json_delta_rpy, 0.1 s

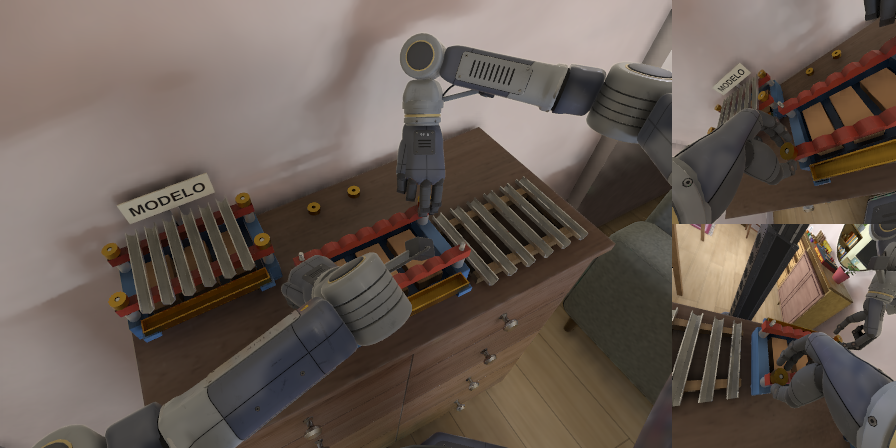R 475 -144 1025, 0 0 -100, -81 58 0, 29, tips 15 25 125, 24 69 126, 6 69 125, -10 40 66, -22 39 59. L 390 112 1027, 0 0 -100, -100 -7 0, 29, tips 15 -25 124, 24 -69 125, 6 -69 125, -10 -40 66, -21 -39 59. Base. Camera 115 224 1588, 56 -28 -78, -53 -85 -7

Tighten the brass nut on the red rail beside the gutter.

{"right": {"position": {"x": 0.4, "y": 0.0, "z": -0.2}, "grip": 0.29}, "left": {"position": {"x": 0.4, "y": 0.0, "z": -0.1}}}
